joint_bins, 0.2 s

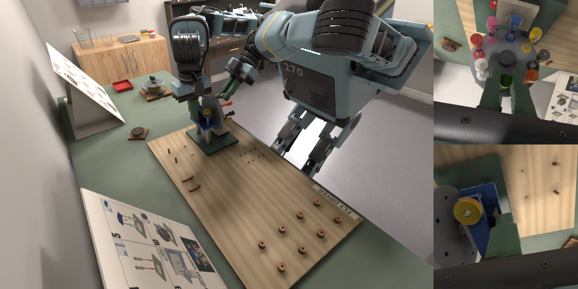R joints 130 10 -98 69 -78 89 -33, 587 -37 135, 1 0 -100, 100 1 1, 0. L joints 142 5 -103 118 64 -88 116, 465 -38 167, 71 0 -71, 0 100 0, 14. Torso joints 383. Base. Camera 856 522 522, -41 -65 -64, -83 55 -3

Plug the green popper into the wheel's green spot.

128 128 128 128 128 128 128 0 128 128 128 128 128 128 128 1 128 128 128 128
